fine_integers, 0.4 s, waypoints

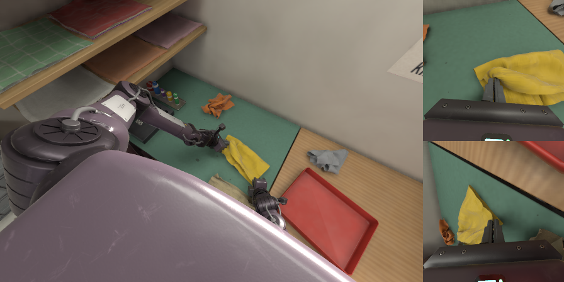R 426 8 29, 56 32 -77, -66 -39 -64, 2. L 534 235 31, 59 -32 -74, -47 -88 0, 2. Base. Head 35 59. Camera 110 40 834, 42 29 -86, 57 -82 0
42594,831,2880,-21690,12424,-4564,160,53391,23470,3130,26920,-6734,10371,203,0,0,0,6076,10366

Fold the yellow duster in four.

42560,745,2814,-21700,12445,-4648,322,53555,23585,3130,26979,-6604,10419,3203,1,42,-2,6076,10366
